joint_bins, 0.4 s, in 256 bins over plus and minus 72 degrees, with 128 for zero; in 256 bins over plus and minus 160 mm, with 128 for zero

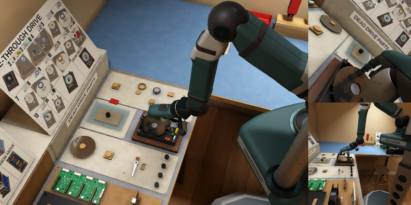R joints -47 55 124 -46 -1, 384 368 43, 13 12 -98, 67 72 18, 61, tips 15 -4 124, 15 100 125, 6 43 67. Torso joints 740. Base. Camera -340 606 1145, 59 -19 -79, -31 -95 0

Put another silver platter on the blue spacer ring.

128 128 128 128 128 172 128 120 127 128 136 126 128 128 128 128 128 128 128
